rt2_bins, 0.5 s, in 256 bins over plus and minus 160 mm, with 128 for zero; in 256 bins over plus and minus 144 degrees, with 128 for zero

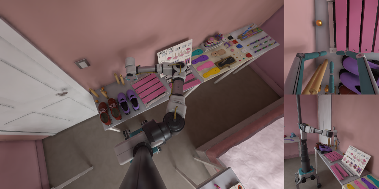R 593 -186 137, 11 0 -99, -89 44 -10, 39, tips 0 -27 199, 22 13 198, -23 13 198. Base. Camera 39 -32 1147, 32 -16 -93, -44 -90 0

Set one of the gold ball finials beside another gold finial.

0 164 71 106 132 124 112 191 128 125 129 130 129 129 125 130 129 128 128 128
